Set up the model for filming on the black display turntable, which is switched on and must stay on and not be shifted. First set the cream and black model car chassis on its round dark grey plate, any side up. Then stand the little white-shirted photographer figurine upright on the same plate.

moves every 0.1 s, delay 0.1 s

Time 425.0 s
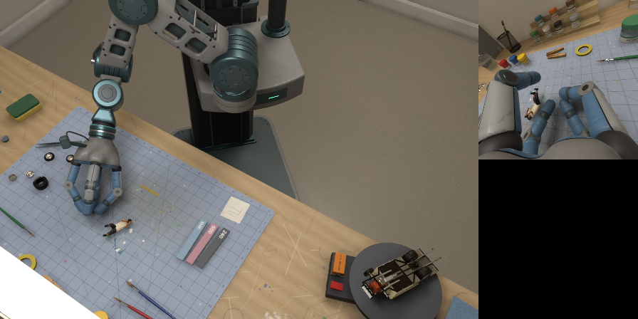C555 R413728377485550415476582552052t500444658i515500655m500516656r479500657e447637448

hold
hold
hold
hold
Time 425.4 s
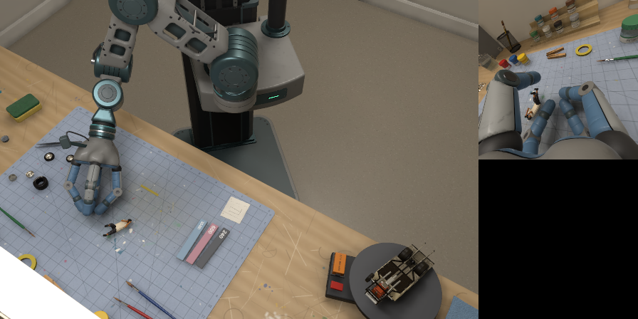C555 R413728377485550415476582552052t500444658i515500655m500516656r479500657e447637448

hold
hold
hold
hold
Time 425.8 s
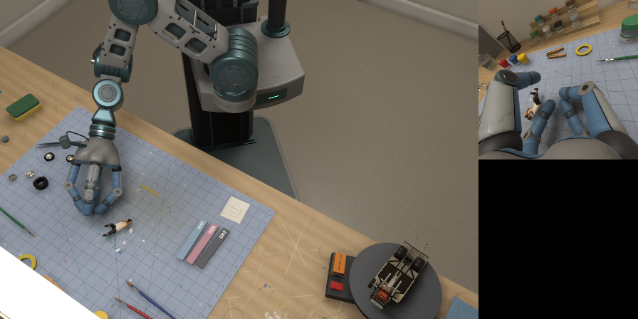C555 R413728377485550415476582552052t500444658i515500655m500516656r479500657e447637448

hold
hold
hold
hold
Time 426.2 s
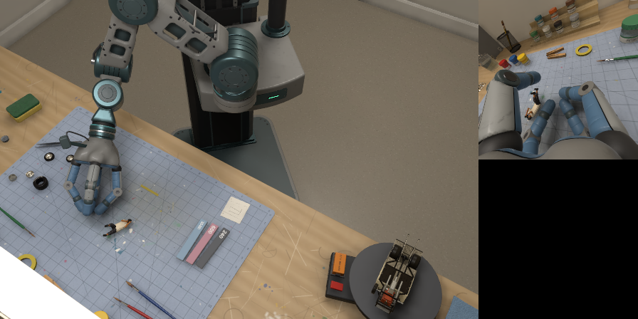C555 R413728377485550415476582552052t500444658i515500655m500516656r479500657e447637448

R500492500t500511500i522500503m500522502r480500501
R500485500500499501500i530500503m500529502r476500501
R501481500504496508500
R502480499509493515500i515500500
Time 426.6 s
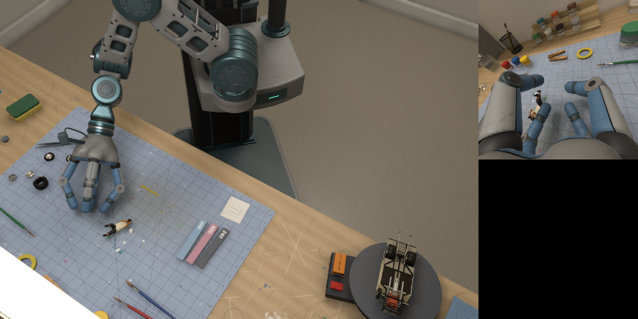C555 R413724377485550415474581552063t500453658i535500658m500535658r462500658e449635448

R503481498511491520500
R504484497512490523500
R504486497513490524500
R506487496514490524500
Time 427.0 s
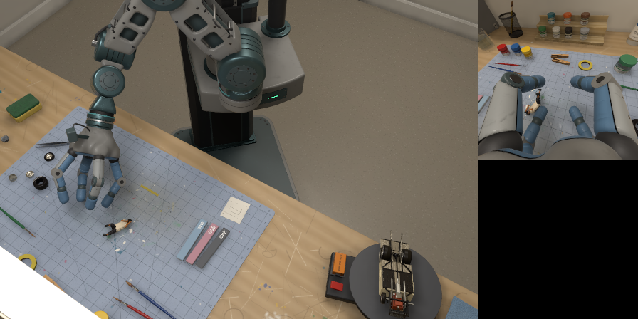C555 R414716376479559422441556559070t500455658i544500658m500544658r455500658e467625445

R507488496514490524500
R508489495514490524500
R510491494514490524500
R512493493513490523500
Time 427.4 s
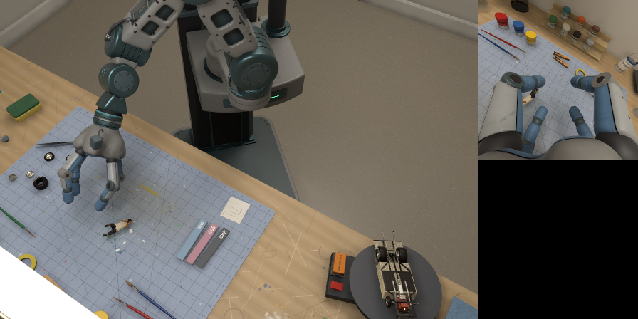C555 R417712374468564431419518555070t500455658i544500658m500545658r455500658e482621443

R513495493513490523500
R513498493514490524500
R513501493514490524500
R513502492513490524500
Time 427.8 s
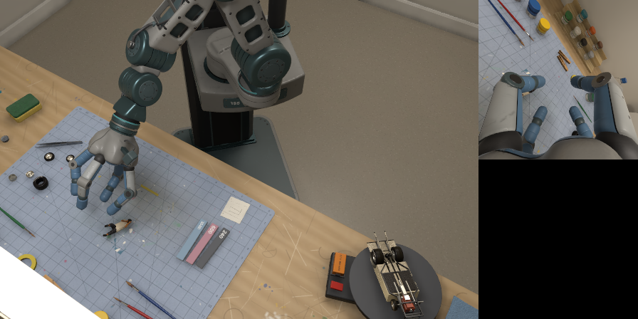C555 R422711372455564437411478541070t500455658i544500658m500545658r455500658e493619442

R513505493513490524500
R513509493513490522500
R512517493510493517500
R510525495506496510500
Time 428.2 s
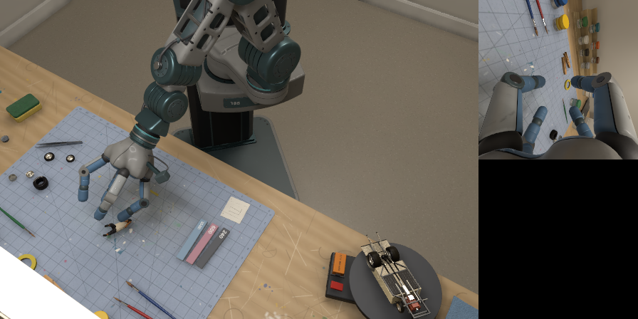C555 R427714369444558441419446523070t500455658i544500658m500545658r455500658e498621438

R506528497502498505500
R503527499
R501522500
R500516500
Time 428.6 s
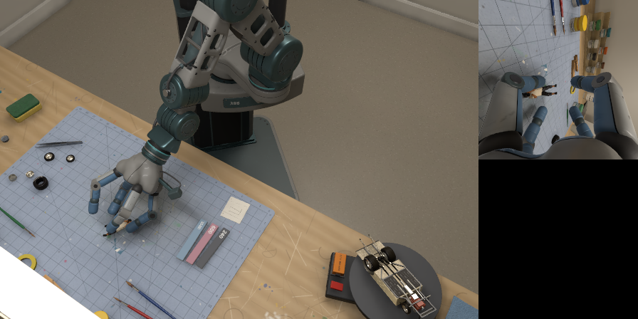C555 R429725368443557441421442520070t500455658i544500658m500545658r455500658e493625433

R497508503
R494502505
R494498506
R494497506
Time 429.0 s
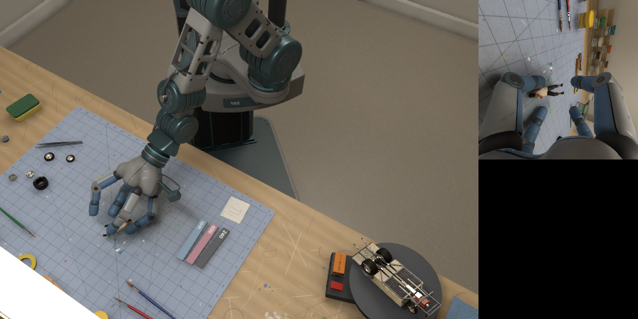C555 R427727369443557441421442520070t500455658i544500658m500545658r455500658e489627431

R494496506
R494495506
R495494505
R495495505
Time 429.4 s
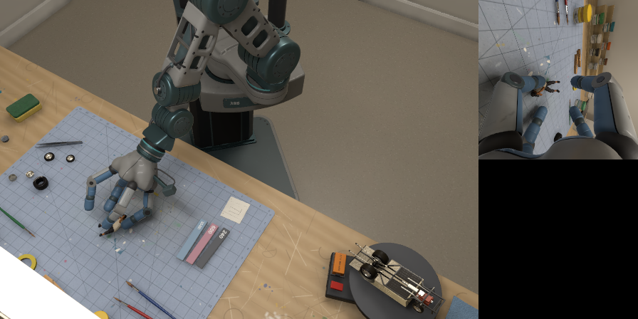C555 R425725372443557441421442520070t500455658i544500658m500545658r455500658e489626433

R495495505
R494495505
R495494505
R495494504
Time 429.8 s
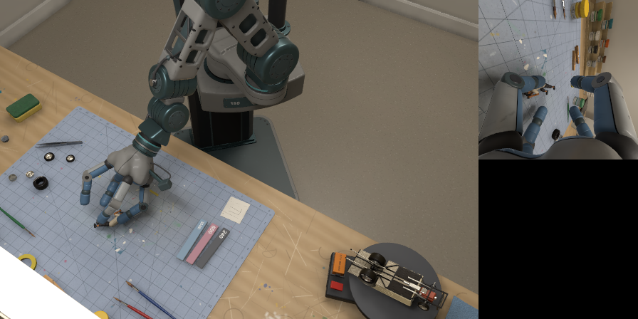C555 R423723374443557441421442520070t500455658i544500658m500545658r455500658e488624436

R496493503
R498492502
R499492501
R500491501
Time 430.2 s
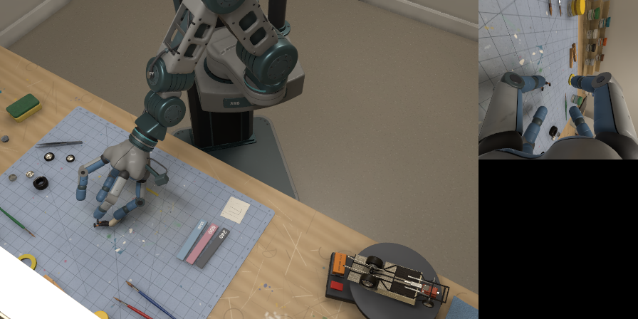C555 R422720375443557441421442520070t500455658i544500658m500545658r455500658e490623438

R500491500
R500492500
R500495499
R500498500
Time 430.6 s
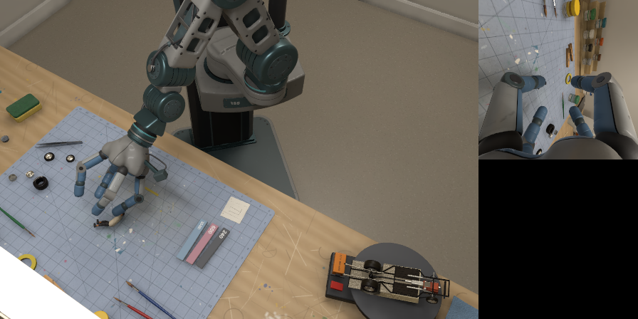C555 R421717375443557441421442520070t500455658i544500658m500545658r455500658e492621439

hold
hold
hold
hold
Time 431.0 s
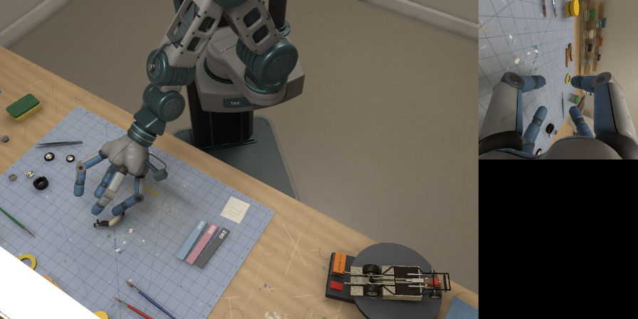C555 R422716375443557441421442520070t500455658i544500658m500545658r455500658e492621439

hold
hold
hold
hold
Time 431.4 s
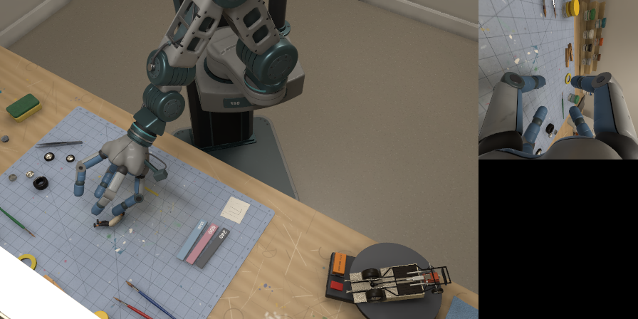C555 R422716375443557441421442520070t500455658i544500658m500545658r455500658e492621439

hold
hold
hold
hold
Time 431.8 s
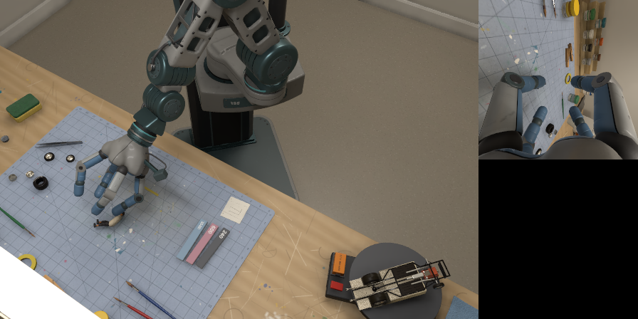C555 R422716375443557441421442520070t500455658i544500658m500545658r455500658e492621439

hold
hold
hold
hold
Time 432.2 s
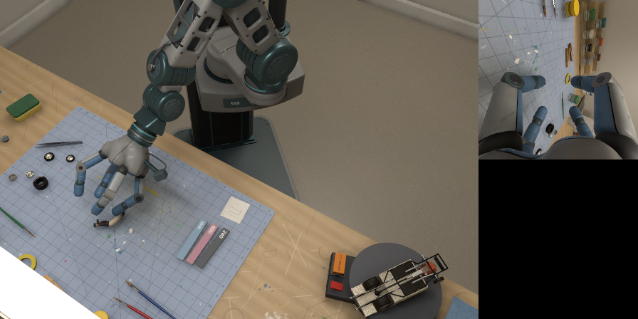C555 R422716375443557441421442520070t500455658i544500658m500545658r455500658e492621439

hold
hold
hold
hold
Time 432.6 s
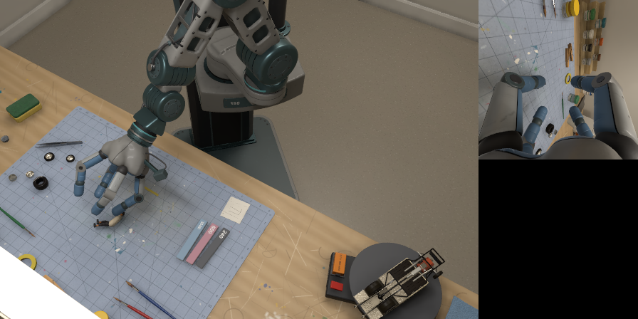C555 R422716375443557441421442520070t500455658i544500658m500545658r455500658e492621439

hold
hold
hold
hold
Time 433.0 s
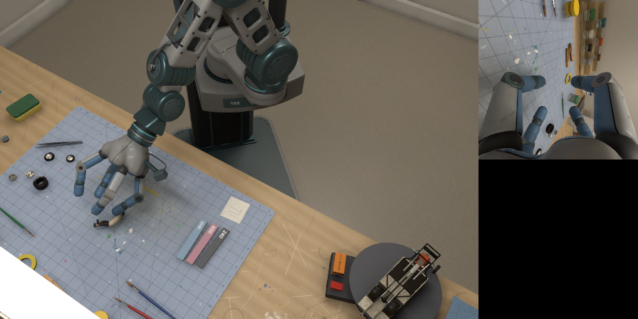C555 R422716375443557441421442520070t500455658i544500658m500545658r455500658e492621439

hold
hold
hold
hold
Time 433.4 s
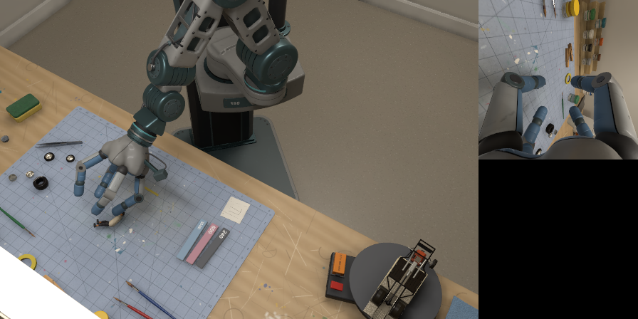C555 R422716375443557441421442520070t500455658i544500658m500545658r455500658e492621439

hold
hold
hold
hold
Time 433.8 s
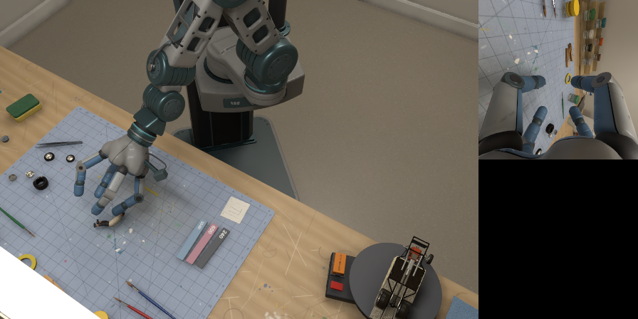C555 R422716375443557441421442520070t500455658i544500658m500545658r455500658e492621439

hold
hold
hold
hold
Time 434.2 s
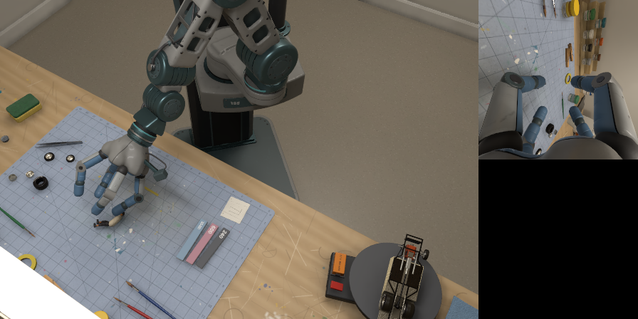C555 R422716375443557441421442520070t500455658i544500658m500545658r455500658e492621439

hold
hold
hold
hold
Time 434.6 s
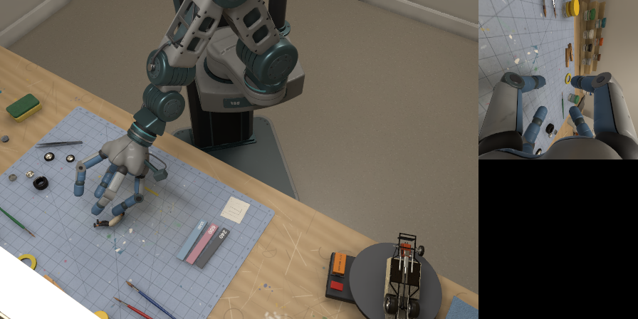C555 R422716375443557441421442520070t500455658i544500658m500545658r455500658e492621439

hold
hold
hold
hold
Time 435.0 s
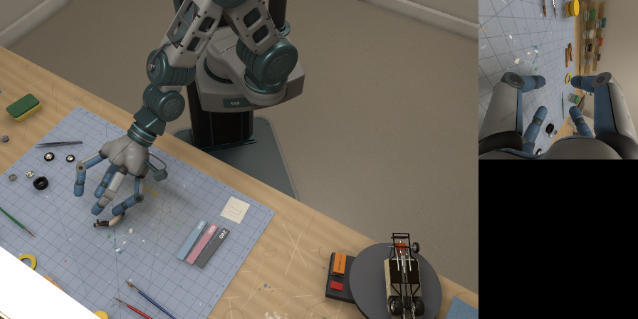C555 R422716375443557441421442520070t500455658i544500658m500545658r455500658e492621439

hold
hold
R502504497501502500500t500510500i490500500m500490500r511500500
R504507494501505500500t500513500i487500500m500487500r513500500
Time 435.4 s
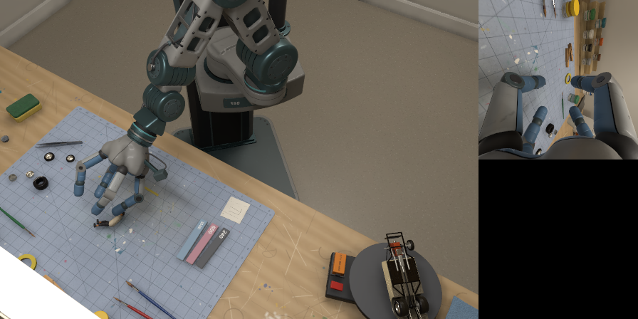C555 R421717375443557441421442520070t500455658i544500658m500545658r455500658e492621439

R506510491500507500500t500509500i492500500m500491500r509500500
R507510490500508500500t500504499i493500498m500493498r507500498
R506508492500506500500t500502500i497500500m500497500r503500500
R505505493t500505499i493500498m500493498r508500498
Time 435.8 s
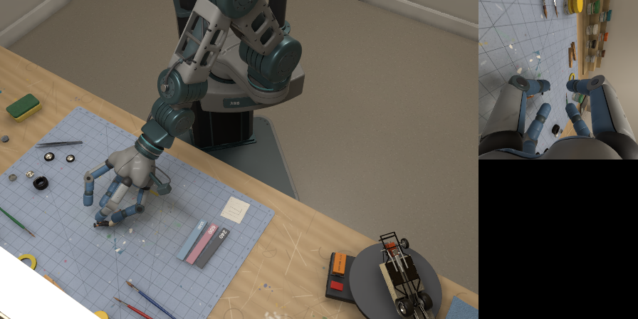C555 R424721371438558447423442527048t500466657i533500657m500533657r467500657e494623434

R503503497t500509497i488500496m500488496r513500496
Rt500501500i499500500m500499500r501500500
Rt500498501i504500501m500503501r496500501
hold
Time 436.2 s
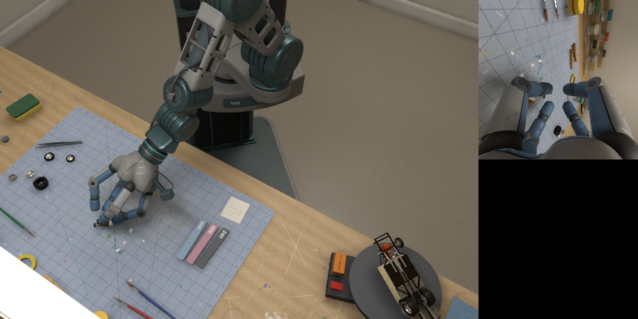C555 R425722370437557448424442529035t500472656i526500655m500526655r475500656e495624432

hold
Rt500499500m500502501
hold
hold
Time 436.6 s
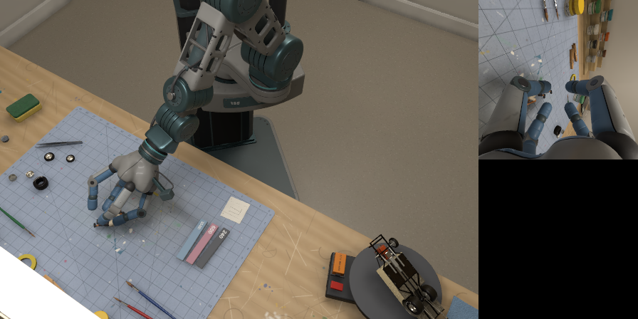C555 R425722370437557448424442528043t500469657i531500657m500531657r469500657e495624432

hold
hold
hold
hold
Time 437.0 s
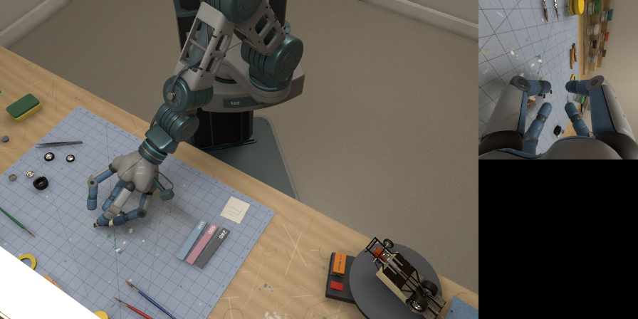C555 R425722370437557448424442528044t500469657i532500657m500532658r469500657e495624432

hold
hold
hold
hold
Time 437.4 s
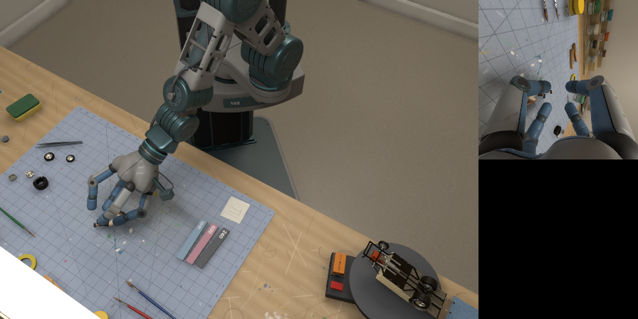C555 R425722370437557448424442528044t500469657i532500657m500532658r469500657e495624432

hold
hold
hold
hold
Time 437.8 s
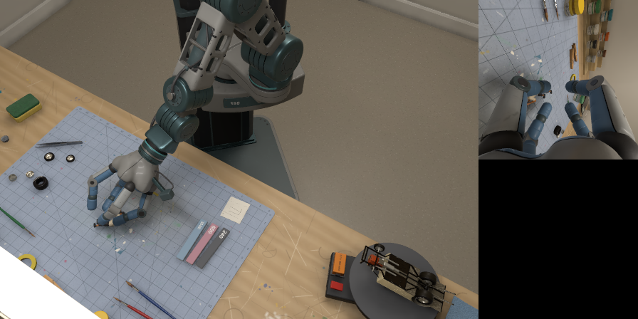C555 R425722370437557448424442528044t500469657i532500657m500532658r469500657e495624432

hold
hold
hold
hold
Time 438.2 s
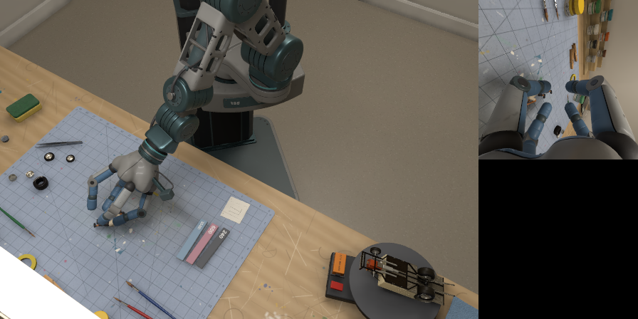C555 R425722370437557448424442528044t500469657i532500657m500532658r469500657e495624432

hold
hold
hold
hold
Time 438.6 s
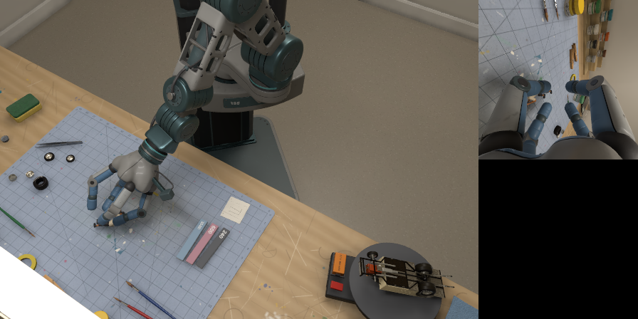C555 R425722370437557448424442528044t500469657i532500657m500532658r469500657e495624432

hold
hold
hold
hold
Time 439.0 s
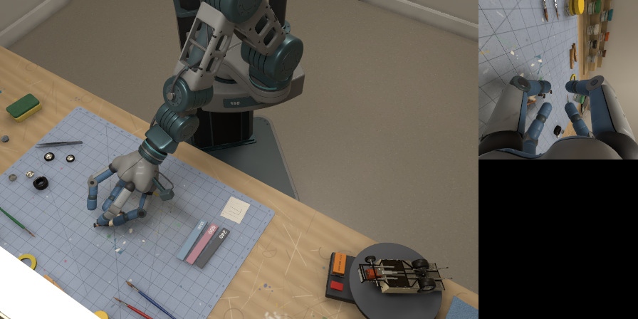C555 R425722370437557448424442528044t500469657i532500657m500532658r469500657e495624432

hold
hold
hold
hold
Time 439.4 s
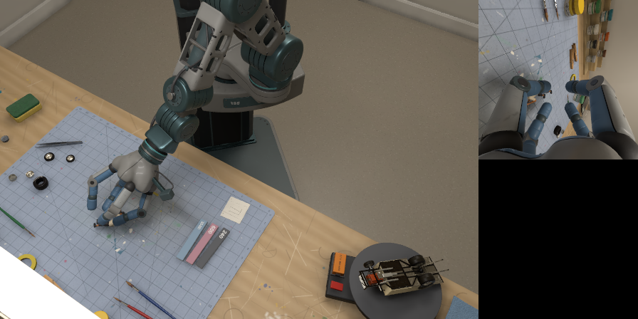C555 R425722370437557448424442528044t500469657i532500657m500532658r469500657e495624432

hold
hold
hold
hold
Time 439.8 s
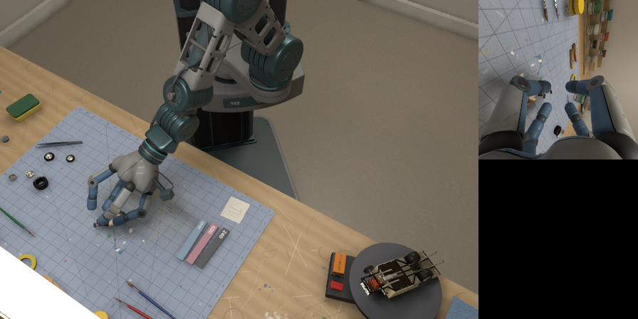C555 R425722370437557448424442528044t500469657i532500657m500532658r469500657e495624432

hold
hold
hold
hold
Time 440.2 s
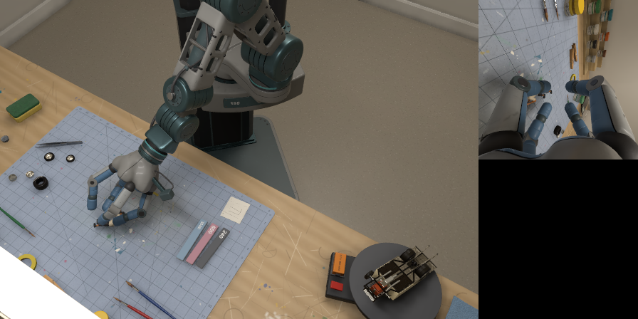C555 R425722370437557448424442528044t500469657i532500657m500532658r469500657e495624432

hold
hold
hold
hold
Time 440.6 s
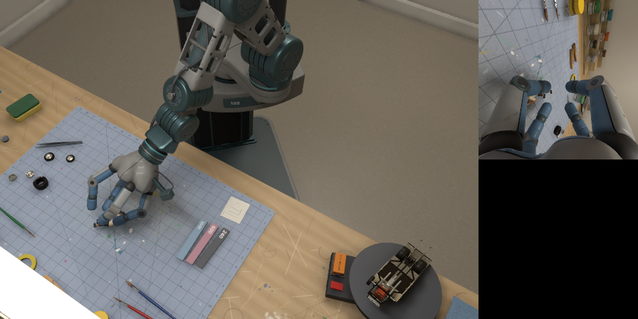C555 R425722370437557448424442528044t500469657i532500657m500532658r469500657e495624432

R500506500
R499511501
R499515501500499500500
R500515501
